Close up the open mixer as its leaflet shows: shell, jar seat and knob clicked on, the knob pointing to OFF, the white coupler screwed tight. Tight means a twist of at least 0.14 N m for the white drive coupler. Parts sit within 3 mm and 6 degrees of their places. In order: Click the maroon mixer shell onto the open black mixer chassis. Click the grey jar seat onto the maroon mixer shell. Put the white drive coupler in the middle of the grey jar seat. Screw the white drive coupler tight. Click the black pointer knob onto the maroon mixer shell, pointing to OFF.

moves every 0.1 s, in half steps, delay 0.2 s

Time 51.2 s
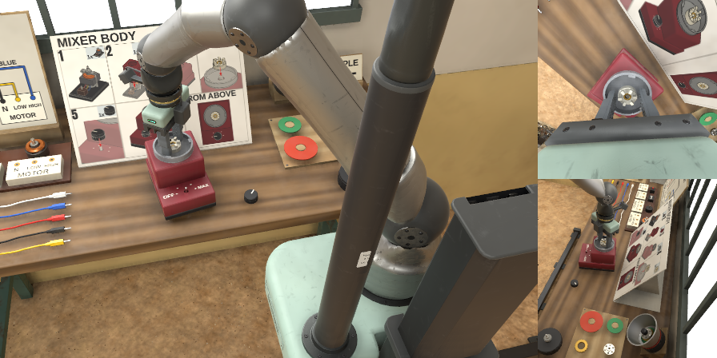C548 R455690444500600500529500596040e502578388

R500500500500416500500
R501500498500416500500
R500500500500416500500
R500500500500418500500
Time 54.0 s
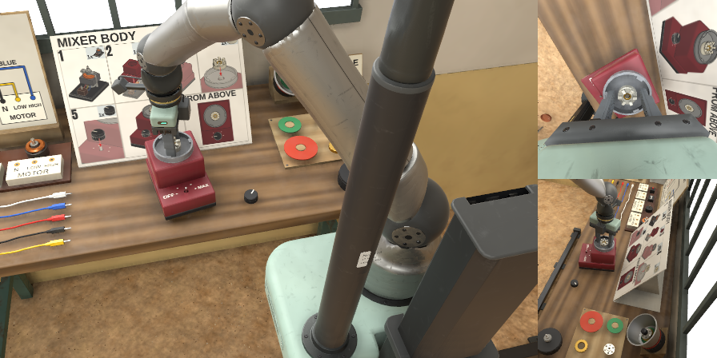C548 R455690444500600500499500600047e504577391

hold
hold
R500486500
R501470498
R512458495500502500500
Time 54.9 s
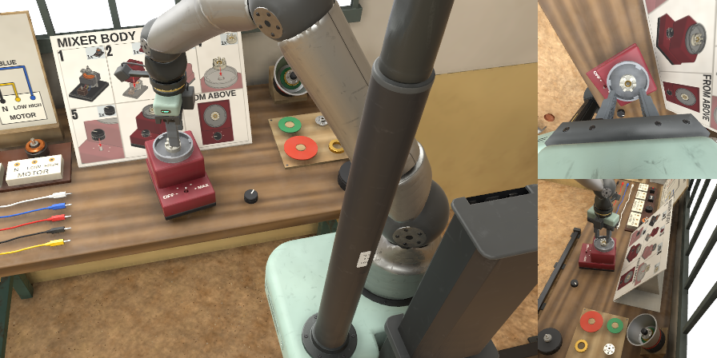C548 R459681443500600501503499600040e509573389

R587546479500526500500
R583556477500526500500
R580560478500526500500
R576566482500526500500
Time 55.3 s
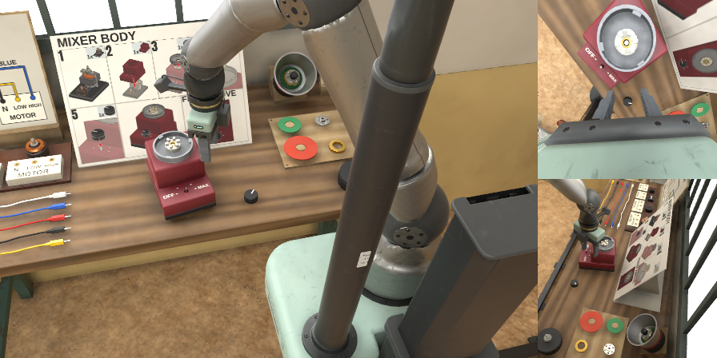C548 R477689438500600500521500598047e517568387

R570568483500524500500
R555564486501516498500
R538556490
R522540494500502500500
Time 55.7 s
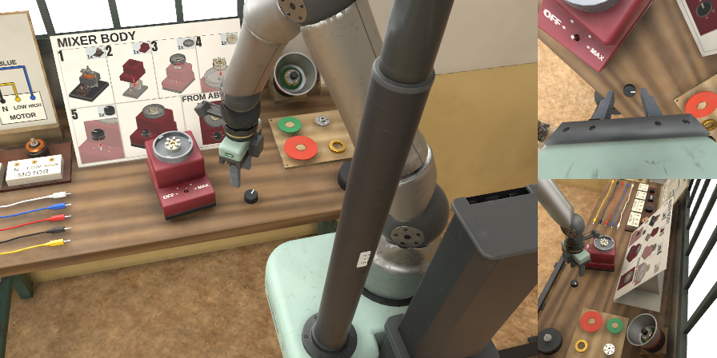C548 R493703434500600500538500592047e517568390

R510526499
R503512499
R498506499
hold
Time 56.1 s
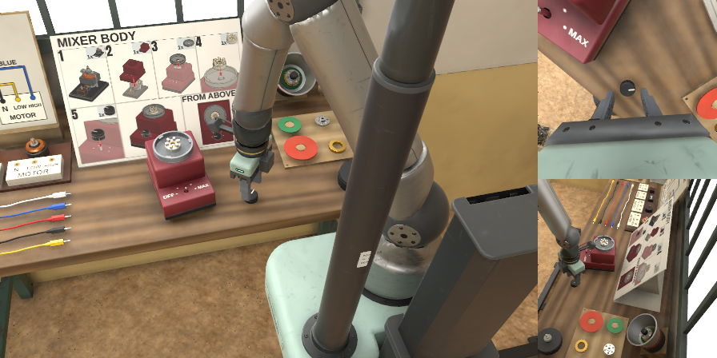C548 R497711433500600500540500592047e514572395

hold
hold
R499508502
R499516502
R500522500
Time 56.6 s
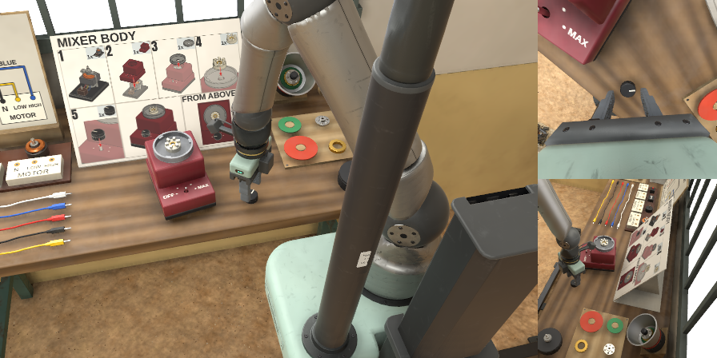C548 R497712433500600500540500592047e514572396

R501524498
R500522500
R499516502500500500460
R500508500500500500460
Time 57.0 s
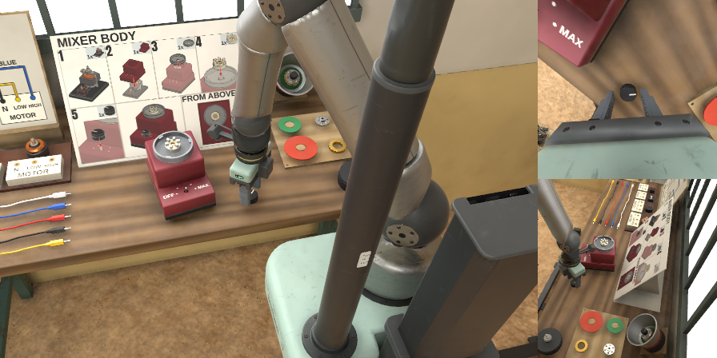C548 R497716433500600500540500592047e511575399

R500502500500500500460
hold
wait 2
R500486500
R498472499500498500500
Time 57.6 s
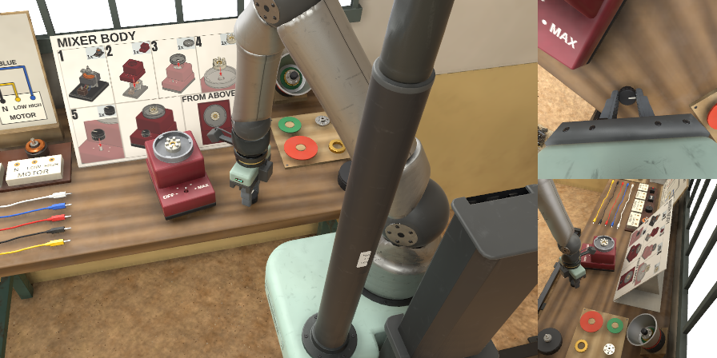C548 R497718433500600500540500592030e510576401

R495464497500486500500
R489462498500470500500
R483464497498452499500
R479468497498436499500
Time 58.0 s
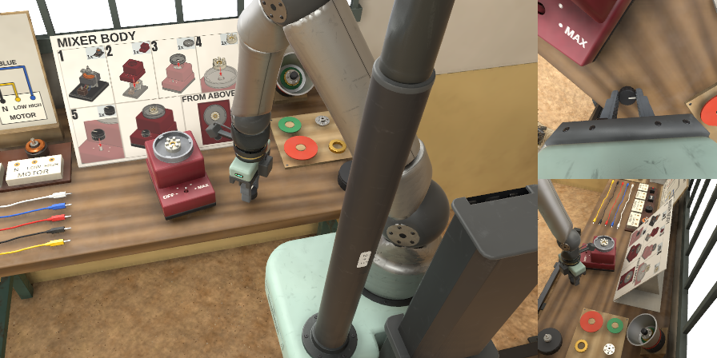C548 R496713433500600500536500593030e513573397

R475472495500430500500
R475476495500428500500
R473478495500426500500
R470480496500428500500
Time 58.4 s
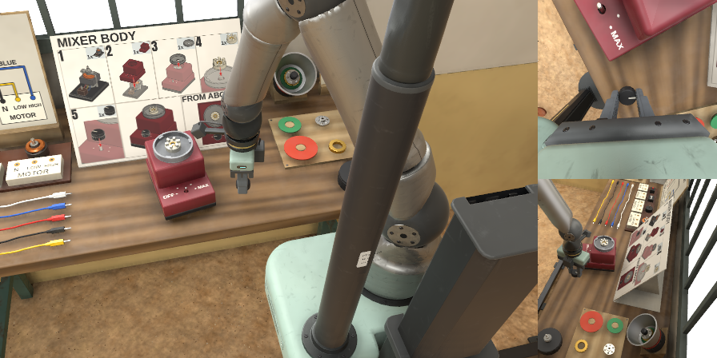C548 R492706432500600500492500600030e517569394

R470482492500428500500
R469484493500426500500
R469486493500428500500
R469488493499428502500
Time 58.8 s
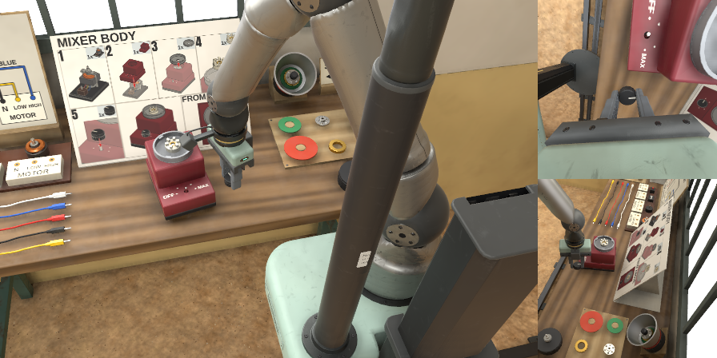C548 R486702431500600500440500580030e520568394

R466488494499428502500
R466490494500428500500
R467492492500426500500
R466494494500428500500
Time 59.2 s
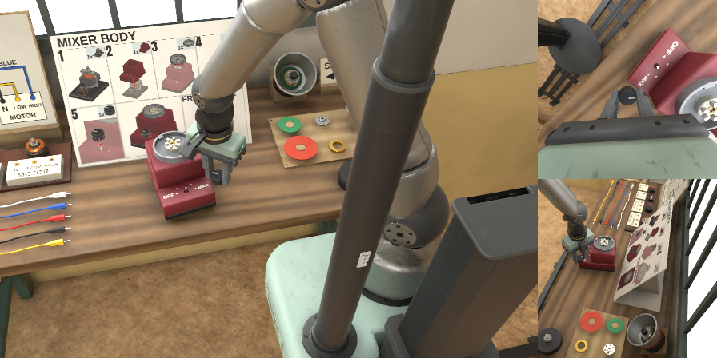C548 R479699429500600500407500536030e522568395

R465494493500432500500
R458496492500438500500
R458500492500456500500
R460504493500476500500
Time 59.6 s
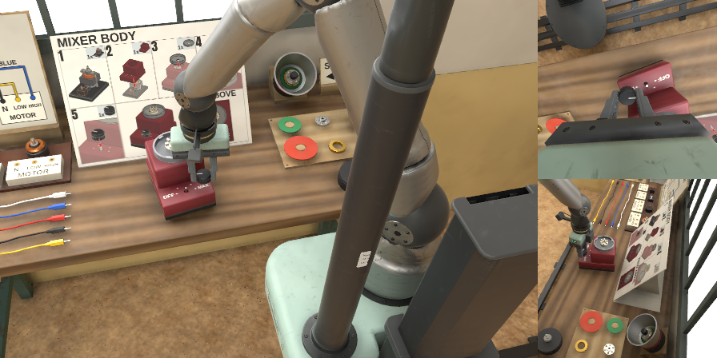C548 R471697428500600500402500482030e521569398

R471510494500490500500
R484516495
R494512499
R498506499
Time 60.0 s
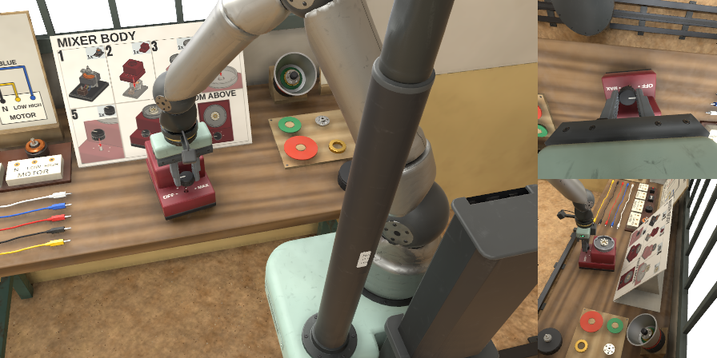C548 R463698427500600500408500460030e517572400

hold
hold
hold
R502510501
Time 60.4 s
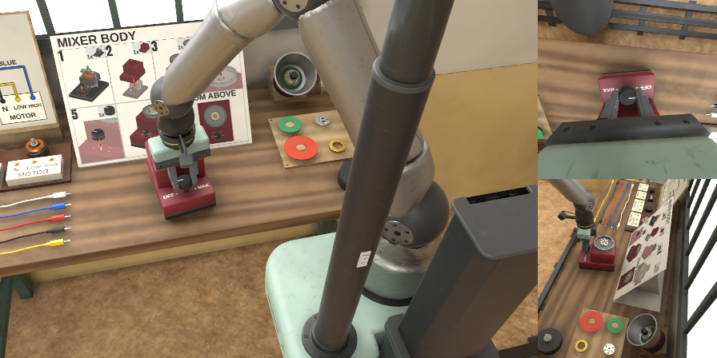C548 R462700426500600500408500460030e515573400

R502518501
R500522500
R500520500
R500518500
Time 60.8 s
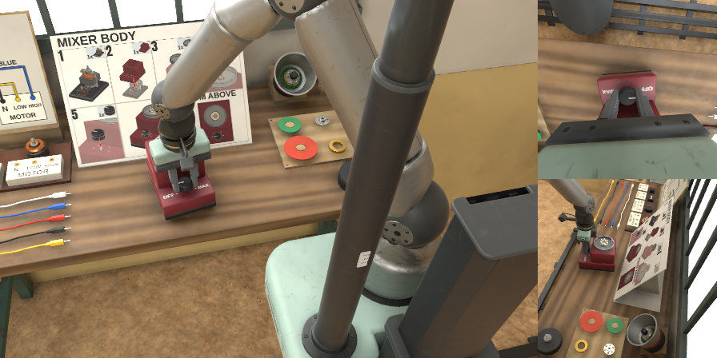C548 R462702426500600500408500460030e514573401

R500516500
hold
hold
R500504500
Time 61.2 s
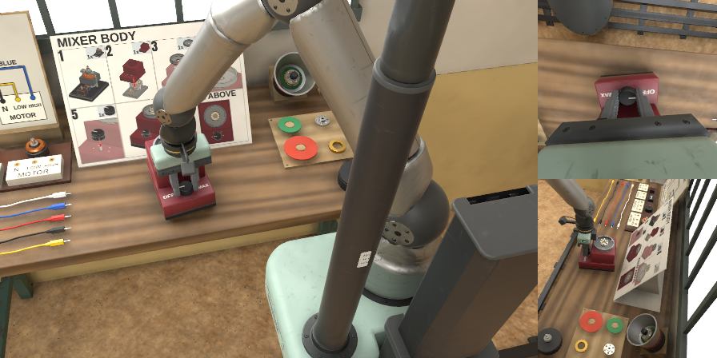C548 R462705426500600500408500460030e512575402

R500500500
hold
R500498500
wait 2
R500500500
R500502500501500498515
R500502500501500498510
hold
R502500501500500500500
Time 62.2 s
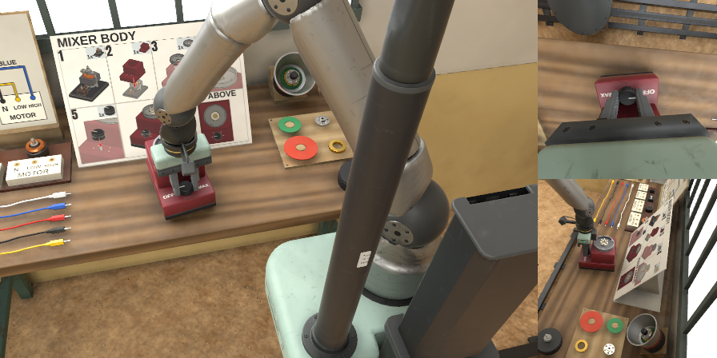C548 R462705426500600500408500460032e512575402

hold
R500500500
hold
hold
